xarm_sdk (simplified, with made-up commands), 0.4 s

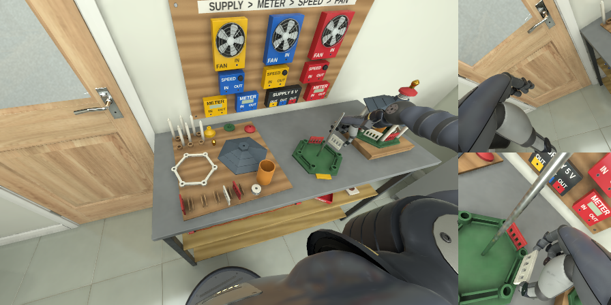R 404 -674 91, 0 0 -100, 100 1 0, 36, tips 15 11 125, 16 82 126, 6 44 68, -10 41 61, -22 40 55. L 421 339 312, 0 0 -100, -100 0 0, 96, tips 15 12 123, 21 -106 124, 4 -106 125, -13 -107 122, -28 -104 102. Base. Camera 121 -33 603, 59 -27 -76, -41 -91 0
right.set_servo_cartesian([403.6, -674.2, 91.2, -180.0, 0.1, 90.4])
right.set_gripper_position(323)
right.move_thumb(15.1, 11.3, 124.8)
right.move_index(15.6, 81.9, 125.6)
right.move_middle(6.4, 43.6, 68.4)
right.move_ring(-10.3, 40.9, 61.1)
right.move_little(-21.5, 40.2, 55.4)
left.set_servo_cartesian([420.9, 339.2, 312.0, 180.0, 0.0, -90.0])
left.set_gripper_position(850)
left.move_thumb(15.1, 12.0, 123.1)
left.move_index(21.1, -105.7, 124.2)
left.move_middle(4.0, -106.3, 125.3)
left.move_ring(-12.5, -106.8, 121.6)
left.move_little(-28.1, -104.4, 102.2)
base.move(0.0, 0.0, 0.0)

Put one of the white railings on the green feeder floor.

right.set_servo_cartesian([402.8, -673.8, 87.1, -180.0, 0.2, 90.4])
right.set_gripper_position(191)
right.move_thumb(15.7, 15.8, 124.7)
right.move_index(15.0, 78.5, 125.3)
right.move_middle(6.3, 43.6, 68.3)
right.move_ring(-10.5, 41.2, 60.8)
right.move_little(-21.1, 40.2, 55.3)
left.set_servo_cartesian([420.7, 339.7, 312.0, 180.1, 0.0, -90.0])
base.move(-0.2, 0.0, 0.0)
